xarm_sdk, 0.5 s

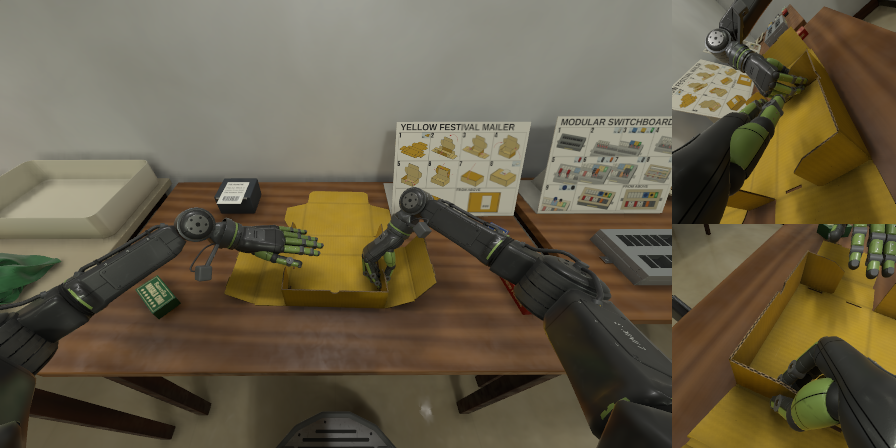R 449 -117 25, -42 -16 -89, -4 99 -15, 0, tips 16 40 124, 21 52 126, 3 53 125, -12 44 120, -27 49 109. L 475 136 71, 14 -22 -97, -13 96 -24, 30, tips 55 -104 74, 27 -143 97, 4 -154 102, -17 -142 101, -40 -120 88. Base. Head 0 45. Camera 104 1 585, 71 0 -71, 0 -100 0
right.set_servo_cartesian([448.6, -116.8, 24.8, -170.5, -25.0, 178.5])
right.set_gripper_position(0)
right.move_thumb(15.9, 40.3, 123.6)
right.move_index(20.7, 51.7, 125.6)
right.move_middle(2.5, 53.0, 125.4)
right.move_ring(-12.1, 44.1, 119.8)
right.move_little(-27.4, 49.1, 109.1)
left.set_servo_cartesian([474.5, 135.6, 70.8, -166.3, 5.8, -170.7])
left.set_gripper_position(265)
left.move_thumb(55.4, -103.6, 74.4)
left.move_index(26.6, -143.5, 96.8)
left.move_middle(4.4, -153.6, 102.1)
left.move_ring(-17.3, -141.9, 101.4)
left.move_little(-39.6, -120.5, 88.4)
base.move(0.0, 0.0, 0.0)
head.move(0.0, 45.0)

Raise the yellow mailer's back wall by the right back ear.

right.set_servo_cartesian([446.6, -118.0, 19.6, -170.0, -24.9, 178.5])
right.move_thumb(23.0, 80.6, 99.5)
right.move_index(18.1, 27.1, 112.8)
right.move_middle(4.8, 39.5, 117.8)
right.move_ring(-12.1, 44.4, 120.0)
right.move_little(-27.5, 49.9, 109.0)
left.set_servo_cartesian([482.3, 132.7, 58.3, -147.4, 14.3, -171.3])
left.move_thumb(56.0, -103.9, 74.6)
left.move_index(27.0, -143.2, 97.2)
left.move_middle(4.2, -153.1, 102.6)
left.move_ring(-18.1, -145.0, 97.2)
left.move_little(-40.2, -122.9, 84.9)
